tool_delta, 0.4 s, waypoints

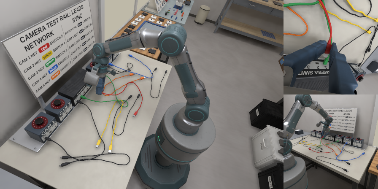R -126 748 639, -2 92 -38, -15 -38 -91, 13. Base. Camera 842, 13 74 66, 99 -17 0

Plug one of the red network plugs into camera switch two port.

R436489536500491520493 B500500500
